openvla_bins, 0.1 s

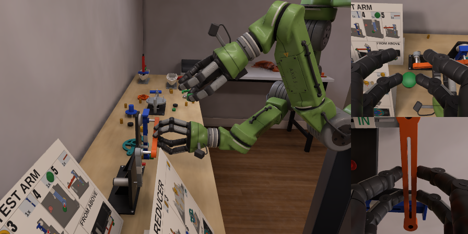R -54 57 791, -100 -3 0, 3 -83 -55, 12, tips 18 -13 146, 18 15 145, -18 14 146, -18 -14 146. L 31 -67 623, -81 54 24, 1 -39 92, 33, tips 18 25 147, 18 -24 147, -18 -16 145, -18 16 145. Base. Camera 1375, 3 -92 -39

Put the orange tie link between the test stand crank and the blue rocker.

127 128 128 128 128 129 0 128 128 128 128 128 128 128 128 128 128 128 128 128 128 128 128 128 128 66 128 128 128 128 128 128 128 128 128 128 128 128 128 128 128
